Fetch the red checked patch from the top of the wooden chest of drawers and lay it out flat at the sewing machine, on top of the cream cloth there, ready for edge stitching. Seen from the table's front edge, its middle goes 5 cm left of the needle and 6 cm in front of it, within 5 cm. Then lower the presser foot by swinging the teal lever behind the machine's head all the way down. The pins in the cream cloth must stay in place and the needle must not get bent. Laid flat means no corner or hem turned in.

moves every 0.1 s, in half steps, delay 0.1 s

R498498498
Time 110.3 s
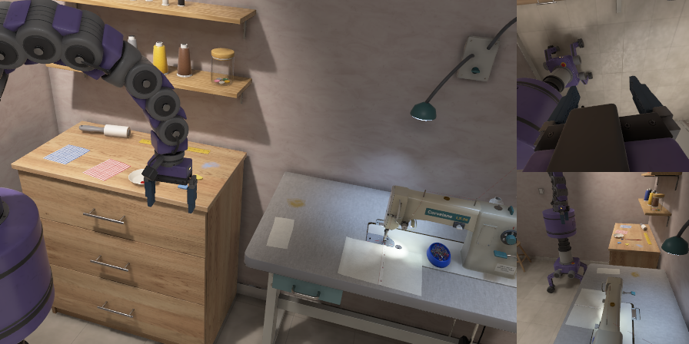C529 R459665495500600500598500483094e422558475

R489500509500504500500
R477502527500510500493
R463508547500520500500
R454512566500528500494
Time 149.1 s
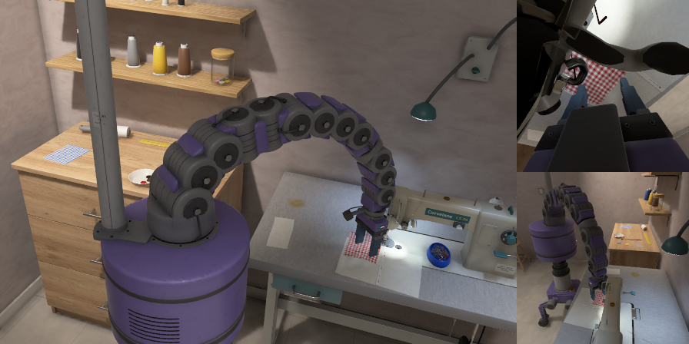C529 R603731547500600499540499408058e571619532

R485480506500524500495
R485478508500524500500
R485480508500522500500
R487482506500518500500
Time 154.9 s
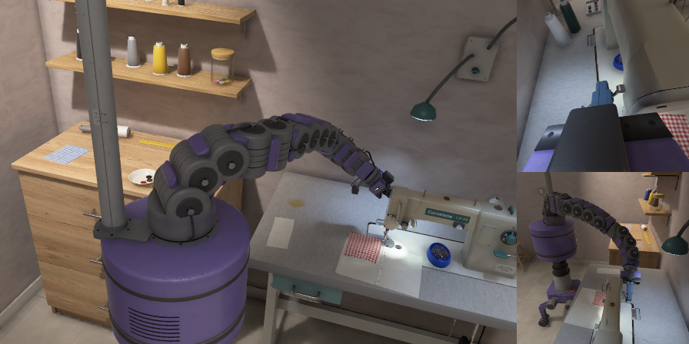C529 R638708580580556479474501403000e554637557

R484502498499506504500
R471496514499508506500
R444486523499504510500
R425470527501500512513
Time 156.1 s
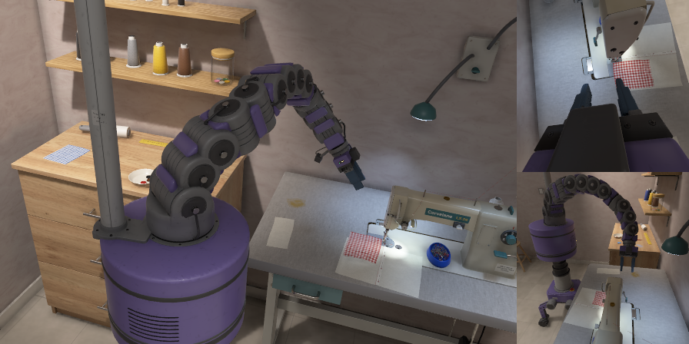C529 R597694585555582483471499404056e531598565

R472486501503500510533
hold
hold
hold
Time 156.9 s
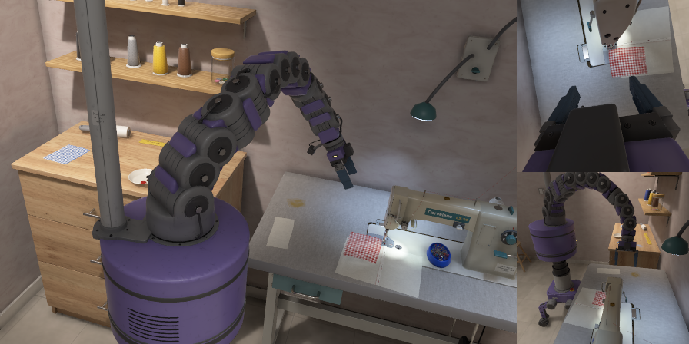C529 R592692586550585485472499404094e530595565

hold
hold
hold
hold
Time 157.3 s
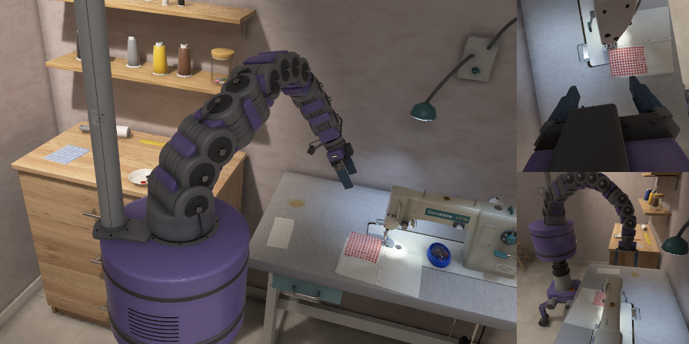C529 R592692586550585485472499404094e530595565

done
